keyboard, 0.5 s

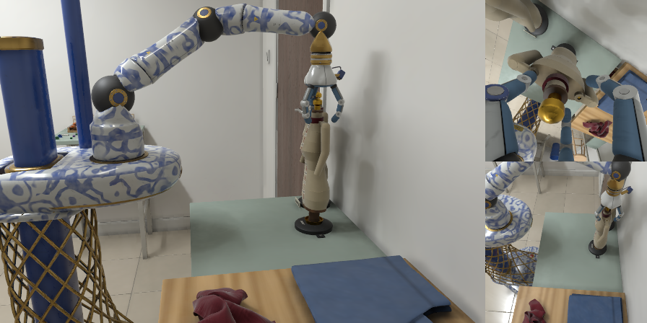R 220 176 1145, 0 100 3, 15 3 -99, 81, tips 0 -59 146, 38 22 147, -37 22 147. Base. Camera 533, 0 26 97, 100 2 0

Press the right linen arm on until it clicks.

> f6 x1 thumb 0 0 1
